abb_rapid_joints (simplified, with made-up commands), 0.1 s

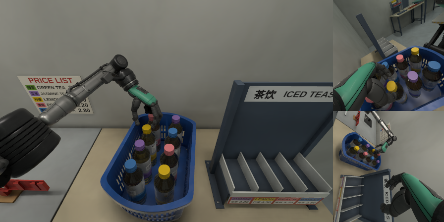R joints 79 90 -19 124 108 -92 -17, 359 -319 505, 31 -28 -91, 65 76 -1, 46, tips 15 16 125, 24 77 125, 6 78 125, -10 40 66, -22 39 60. L joints 85 14 -59 41 101 -101 -66, 564 77 238, -26 4 -97, 17 99 0, 45, tips 15 -16 124, 24 -76 125, 6 -76 126, -10 -40 66, -21 -39 60. Torso joints 240. Base. Head 0 28. Camera 149 0 588, 82 0 -58, 0 -100 0
T_ROB_R: MoveAbsJ [78.9,89.7,-19.1,123.9,107.6,-91.7,-17.3], v10, fine, tool0;
T_ROB_R: g_MoveTo 45.9;
T_ROB_R: Set_thumb [14.9,16.5,124.5];
T_ROB_R: Set_index [23.6,77.2,125.2];
T_ROB_R: Set_middle [6.1,77.6,125.1];
T_ROB_R: Set_ring [-9.8,40.5,66.4];
T_ROB_R: Set_little [-21.5,39.4,59.6];
T_ROB_L: MoveAbsJ [84.9,13.7,-58.8,41.1,100.7,-100.9,-66.0], v10, fine, tool0;
T_ROB_L: g_MoveTo 45.1;
T_ROB_L: Set_thumb [15.1,-16.4,124.4];
T_ROB_L: Set_index [23.7,-76.5,125.4];
T_ROB_L: Set_middle [5.9,-76.4,125.5];
T_ROB_L: Set_ring [-9.8,-40.3,66.4];
T_ROB_L: Set_little [-21.3,-39.1,59.9];
Set_torso [239.7];
Set_base [0.0,0.0,0.0];
Set_head [0.0,28.0];

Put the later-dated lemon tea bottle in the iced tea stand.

T_ROB_R: MoveAbsJ [79.0,89.5,-19.0,124.0,107.5,-91.9,-17.0], v20, fine, tool0;
T_ROB_R: Set_thumb [14.8,16.5,124.6];
T_ROB_R: Set_index [23.6,77.3,125.2];
T_ROB_R: Set_middle [6.0,77.7,125.1];
T_ROB_R: Set_ring [-9.9,40.8,66.4];
T_ROB_R: Set_little [-21.3,39.4,59.6];
T_ROB_L: MoveAbsJ [83.6,12.9,-59.1,39.4,99.7,-99.8,-68.5], v150, fine, tool0;
T_ROB_L: g_MoveTo 41.9;
T_ROB_L: Set_thumb [15.1,-19.6,124.3];
T_ROB_L: Set_index [23.7,-73.0,125.4];
T_ROB_L: Set_middle [5.9,-72.9,125.5];
T_ROB_L: Set_ring [-10.3,-40.3,66.2];
T_ROB_L: Set_little [-20.6,-38.7,59.4];
